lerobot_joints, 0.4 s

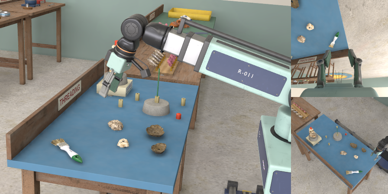R joints 3 104 34 34 -4 -84 11, 640 -43 303, 34 -8 -94, 24 97 0, 52. Torso joints 696. Base. Camera 300 1162 730, 17 -93 -33, -98 -20 7
{"j1.pos": 2.8, "j2.pos": 104.2, "j3.pos": 34.3, "j4.pos": 34.2, "j5.pos": -3.8, "j6.pos": -83.9, "j7.pos": 10.8, "grip.pos": 54, "t1.pos": 695.9, "forward.pos": 0.0, "left.pos": 0.0, "turn_left.pos": 0.0}

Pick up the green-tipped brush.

{"j1.pos": 4.0, "j2.pos": 94.6, "j3.pos": 59.4, "j4.pos": 59.4, "j5.pos": -6.9, "j6.pos": -75.6, "j7.pos": 20.0, "grip.pos": 54, "t1.pos": 695.9, "forward.pos": 0.0, "left.pos": -0.1, "turn_left.pos": 0.0}
